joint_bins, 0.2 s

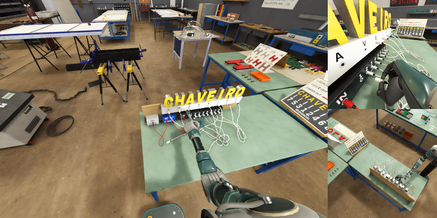R joints 16 12 0 70 -39 -53 112, 624 -383 82, 60 -7 -80, 6 -99 14, 1, tips 18 34 107, 19 55 109, 7 45 63, -11 43 56, -22 42 51. Torso joints 891. Base. Head -11 46. Camera 132 -20 794, 68 -14 -72, -20 -98 0

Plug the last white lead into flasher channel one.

145 129 113 90 114 131 161 0 128 128 128 128 128 128 128 128 128 128 128 128 128 128 128 128 128 128 128 128 128
